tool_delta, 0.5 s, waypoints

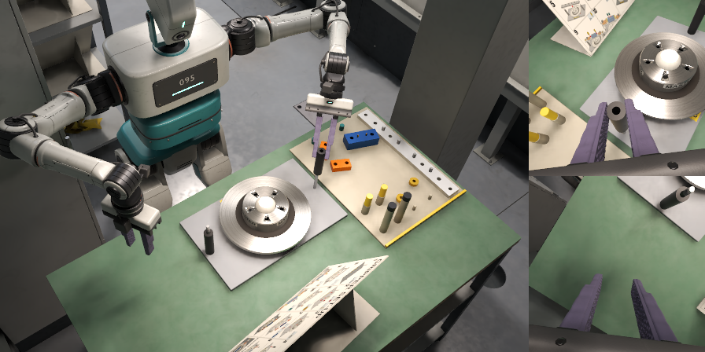R -266 1201 706, 0 100 0, 90 0 -44, 44. L 205 1231 1035, -12 77 -63, -98 0 19, 24. Base. Camera 1414, 3 79 61, 100 -3 0

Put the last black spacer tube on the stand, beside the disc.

R500500500500500500500 L457501551500500500476 B500500500
